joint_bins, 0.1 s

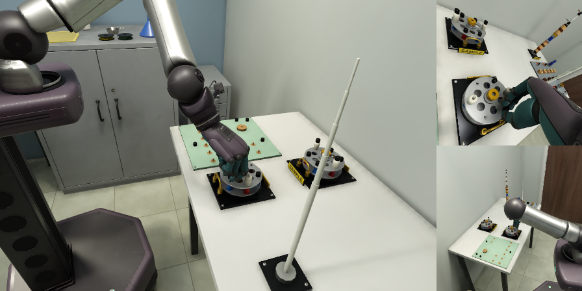R joints -3 65 -60 110 117 32 -71, 427 -357 68, 0 0 -100, 54 -84 0, 5, tips 15 36 124, 24 55 126, 6 57 125, -10 41 60, -21 40 54. Torso joints 662. Base. Camera 151 -760 486, 42 71 -57, 87 -48 4

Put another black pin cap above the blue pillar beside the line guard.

128 129 128 128 130 128 127 0 128 128 128 128 128 128 128 128 128 128 128 128 128 128 128 128 128 128 128
